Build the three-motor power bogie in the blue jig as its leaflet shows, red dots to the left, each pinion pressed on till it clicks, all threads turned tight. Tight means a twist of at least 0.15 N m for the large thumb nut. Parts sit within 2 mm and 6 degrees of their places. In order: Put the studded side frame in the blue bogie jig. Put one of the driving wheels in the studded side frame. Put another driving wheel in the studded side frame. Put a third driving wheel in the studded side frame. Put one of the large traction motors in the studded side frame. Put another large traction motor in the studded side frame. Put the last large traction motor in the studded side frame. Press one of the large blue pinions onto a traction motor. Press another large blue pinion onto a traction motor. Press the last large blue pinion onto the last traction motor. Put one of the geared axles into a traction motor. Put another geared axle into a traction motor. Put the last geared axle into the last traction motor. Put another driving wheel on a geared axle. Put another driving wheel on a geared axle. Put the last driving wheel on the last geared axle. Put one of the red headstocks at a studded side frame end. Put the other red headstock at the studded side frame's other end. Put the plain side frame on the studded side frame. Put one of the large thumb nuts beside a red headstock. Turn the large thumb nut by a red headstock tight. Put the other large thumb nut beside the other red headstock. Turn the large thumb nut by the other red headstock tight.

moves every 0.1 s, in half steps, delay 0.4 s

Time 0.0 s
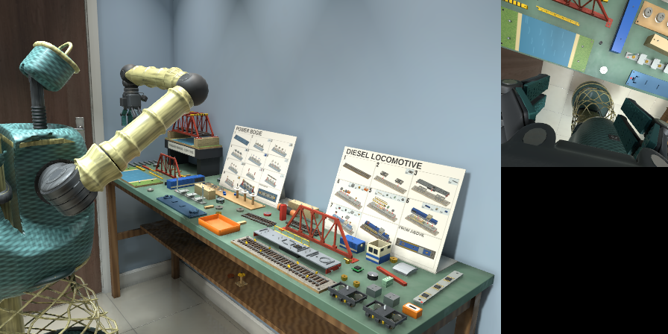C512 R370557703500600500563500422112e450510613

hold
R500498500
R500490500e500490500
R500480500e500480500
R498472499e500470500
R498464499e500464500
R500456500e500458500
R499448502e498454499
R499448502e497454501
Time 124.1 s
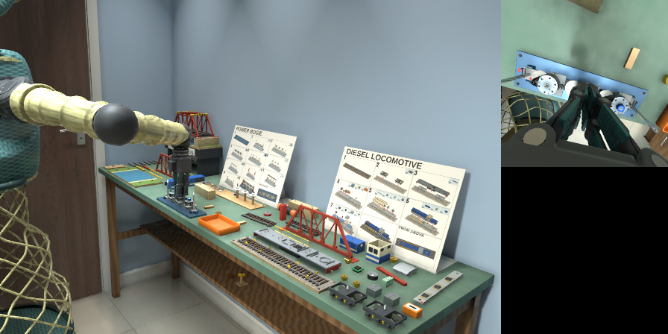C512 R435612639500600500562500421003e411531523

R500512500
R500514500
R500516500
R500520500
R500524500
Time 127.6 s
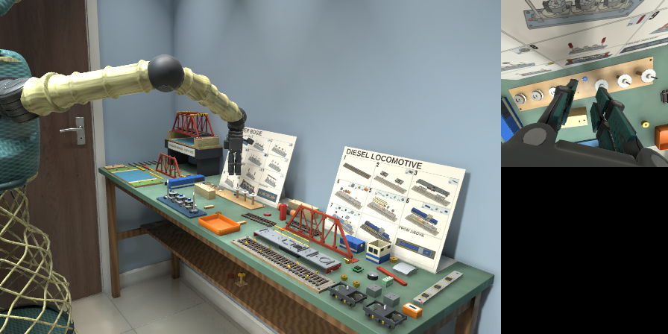C512 R488605680499600499514500401034e434498583

hold
hold
hold
R500512500501486498480
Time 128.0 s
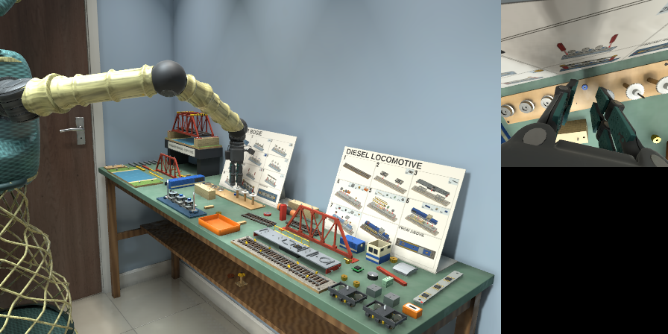C512 R488610680499600500514500401034e435501585

R498526499501474498500
R498542499500482500500
R500550500
R500542500500498500500
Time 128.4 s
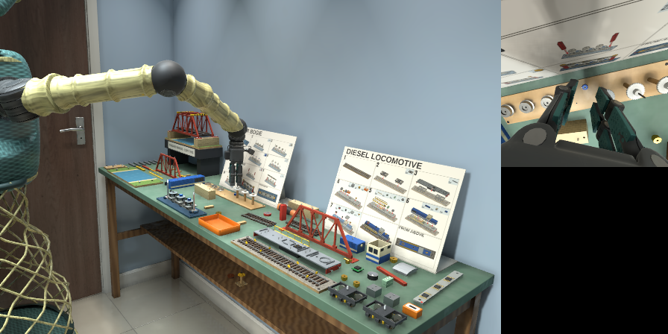C512 R488611680500600500518500402034e435501585

R498526499
R497510501
R497502501
hold
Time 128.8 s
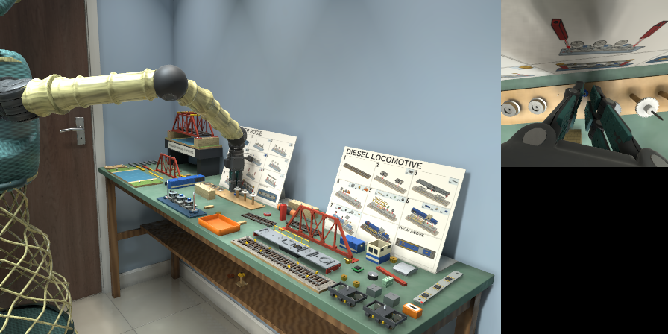C512 R488621680500600500527500404014e435505588

R500500500500500500486
hold
hold
hold
hold
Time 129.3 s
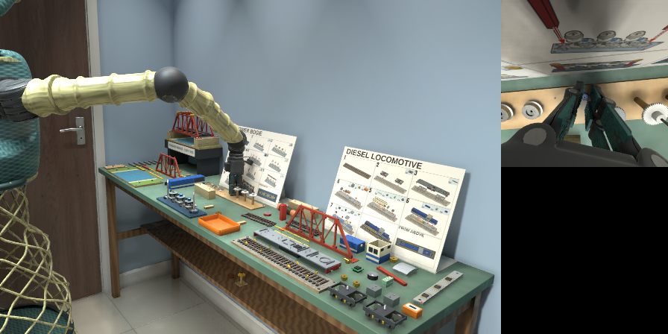C512 R488622680500600500527500404013e436506588

hold
R497480501
R497458501
R497426501
